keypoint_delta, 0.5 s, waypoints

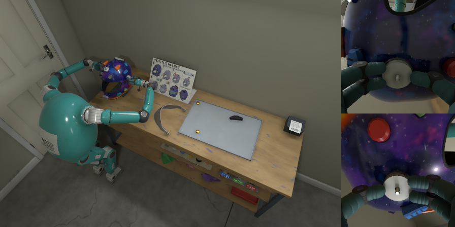R -419 1217 1355, -86 2 51, -48 -39 -79, 29, tips 0 -25 131, 12 20 130, -12 22 131. L -643 1216 1479, 88 2 -48, -2 100 1, 30, tips 0 24 129, 12 -23 131, -12 -23 131. Base. Camera 2211, -4 79 62, 100 5 0

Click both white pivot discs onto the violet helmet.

R487500507492494487507506511t500525484i500481490m500479490 L513499492501486499500515500t500477487i500521489m500521490 B500500500
